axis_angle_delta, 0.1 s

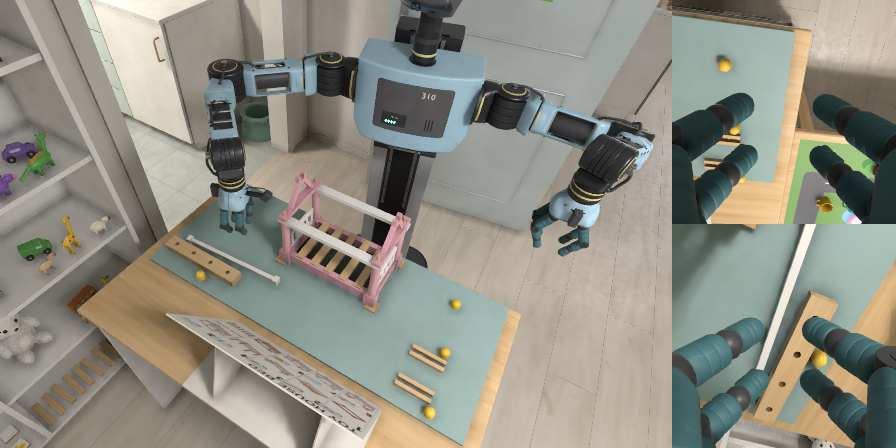R 478 -353 190, 1 -1 -100, 99 13 1, 21, tips 19 -19 131, 19 19 131, -19 18 131, -19 -18 131. L 422 357 319, 0 0 -100, 15 99 0, 34, tips 18 25 131, 19 -25 131, -19 -25 131, -19 25 131. Base. Camera 1089 28 961, -66 -14 -74, -26 96 5

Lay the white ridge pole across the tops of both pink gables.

right position: 1.6 5.9 0.3; rotation: 0.03 0.01 -1.00 16.5; gripper: 2.3; thumb: 0.0 0.0 0.0; index: 0.0 0.1 0.0; middle: 0.0 0.2 0.0; ring: 0.0 -0.1 0.0
left position: 0.0 0.0 0.0; rotation: -0.91 -0.41 -0.08 0.1; gripper: 3.4; index: 0.0 0.0 0.0; middle: 0.0 0.0 0.0; ring: 0.0 -0.1 0.0
base: 0.0 0.0 0.0
